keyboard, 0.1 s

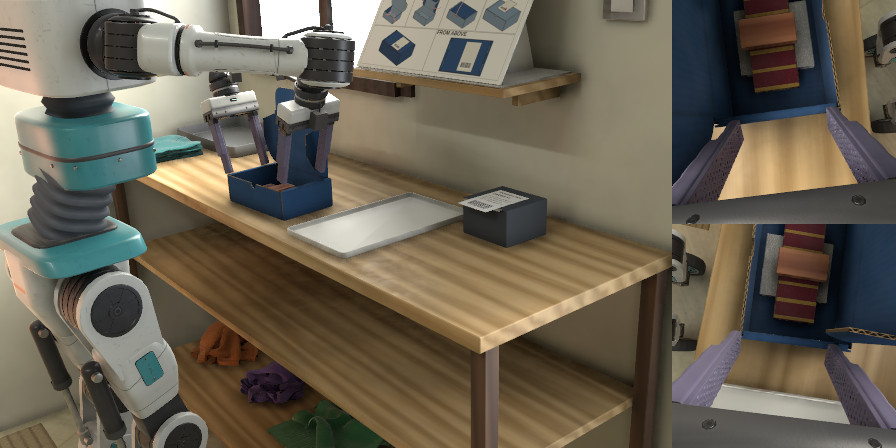R -100 447 1626, -18 95 27, 78 -3 62, 90. L -242 473 1817, 22 94 -27, -77 -1 -63, 90. Base. Camera 1350, -2 33 94, 100 6 0

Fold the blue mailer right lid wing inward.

R> d1 f10 w2 L> a8 r11 w10
